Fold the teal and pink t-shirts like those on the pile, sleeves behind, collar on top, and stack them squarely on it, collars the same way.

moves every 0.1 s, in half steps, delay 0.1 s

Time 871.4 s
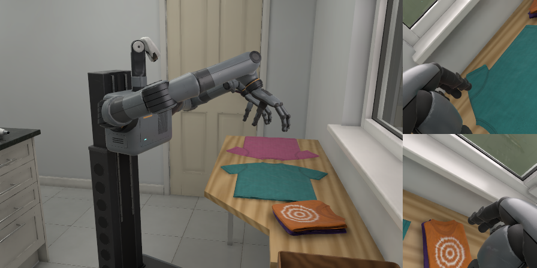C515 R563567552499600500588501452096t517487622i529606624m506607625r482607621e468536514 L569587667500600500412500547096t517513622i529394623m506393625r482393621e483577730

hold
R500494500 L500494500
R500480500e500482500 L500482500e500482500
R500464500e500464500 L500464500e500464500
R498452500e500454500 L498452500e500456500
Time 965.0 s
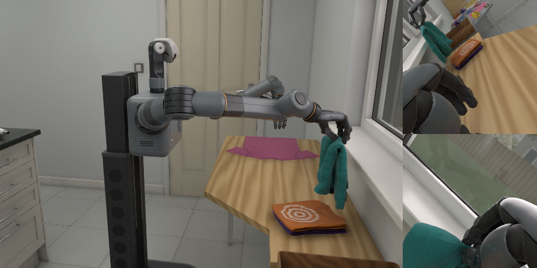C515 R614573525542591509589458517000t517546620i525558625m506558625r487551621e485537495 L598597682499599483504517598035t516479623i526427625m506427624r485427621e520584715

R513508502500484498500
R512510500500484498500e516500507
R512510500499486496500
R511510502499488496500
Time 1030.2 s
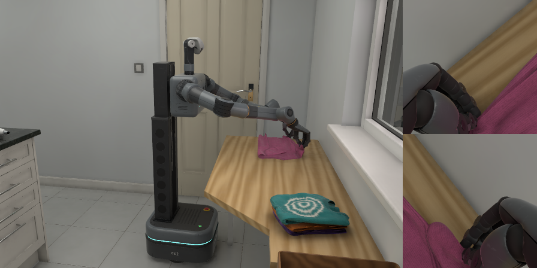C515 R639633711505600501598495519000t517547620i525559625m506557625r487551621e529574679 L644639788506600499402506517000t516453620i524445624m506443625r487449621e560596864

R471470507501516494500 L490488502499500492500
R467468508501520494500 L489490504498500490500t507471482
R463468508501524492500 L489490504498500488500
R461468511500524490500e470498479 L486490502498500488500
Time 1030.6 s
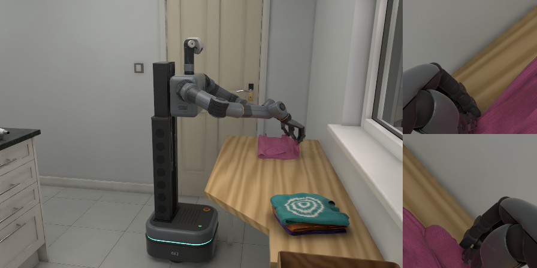C515 R633627712510599500599490505000t517547620i525558625m506557624r487551621e522574673 L642637789513599498402513517000t516453621i524445624m506443625r487450621e558597867

R461472511498526488500e470498481 L484490503498500488500
R459480509498526488500 L485492505498500488500
R459488509498524488500 L486496502498500486500
R459498509498524488500i498476489 L486498502498500486500m500513493
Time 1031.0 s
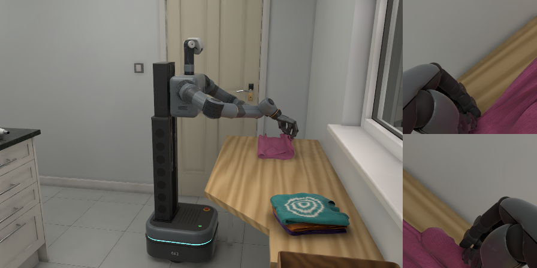C515 R624621714519598496597481486000t517547620i525558625m506557624r487551621e516574669 L639634789522597497404523517000t516453621i524445624m506443625r487450621e555599871

R461508509498524486500 L486502502496500487500
R461516509496524487500 L487504504496500487500
R459520511496524487500r500499500 L487504504498500486500
R461524511494522489500 L486506502498500486500e486506513
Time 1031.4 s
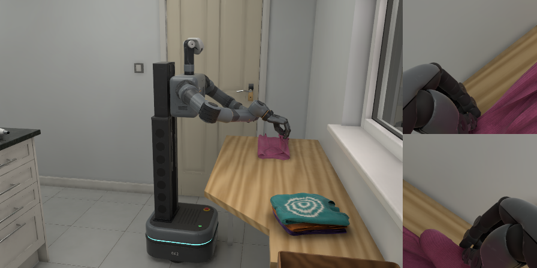C515 R615623716528595490590470470000t517547620i524558625m506557624r487551621e511579668 L636635790533594494407533516000t516453620i524445624m506443625r487450621e551602874

R463526510494520489500 L488506502498500488500e486506511
R467524508494518489500 L488504502498500490500e485510509
R469522507494516491500 L488506502496500490500
R473520507497514492500e499518506 L490506502499500492500
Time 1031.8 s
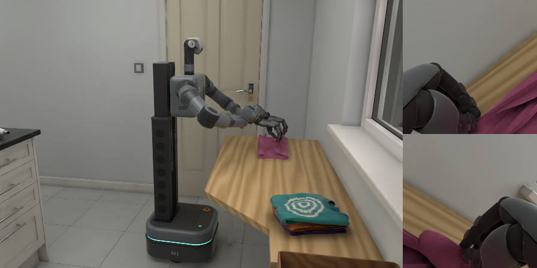C515 R608628717534592481582461458000t517547620i524558625m506557624r487550621e509586669 L634636790541591493410541516000t516453620i524445624m506443625r487450621e548604876

R475520506497512494500 L490504502499500492500
R477520506495510495500 L490506502499500492500
R478520504495510497500 L490506502499500494500
R480518503497508496500 L492506501499500496500t507473483
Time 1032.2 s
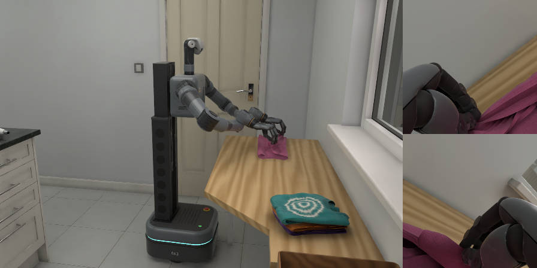C515 R602632718537590475576456453000t517547620i524558625m506557624r487550621e509590671 L632637791546588492413547515000t515451620i524447623m506443625r487450621e545606877

R481516505497508496500 L494506501499500496500
R484514503497506496500 L494506503499500496500
R486514502497506496500 L494506503499500496500
R488514502498506498500 L494506501499500496500
